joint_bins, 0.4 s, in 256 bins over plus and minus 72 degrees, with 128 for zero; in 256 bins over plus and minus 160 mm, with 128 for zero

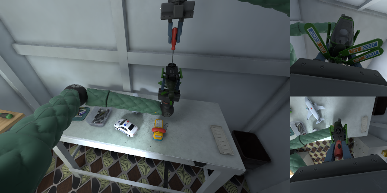R joints 112 29 -84 102 113 -106 -110, 681 -18 563, -2 -6 -100, 12 -99 6, 22. L joints 72 26 -100 105 -111 -102 97, 651 -29 395, 1 1 100, -1 100 -1, 57. Torso joints 671. Base. Head 9 39. Camera 150 14 690, 76 13 -64, 16 -99 0

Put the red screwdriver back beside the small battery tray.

126 128 131 128 127 126 79 0 128 128 128 128 128 128 128 109 129 128 128 128 128 128
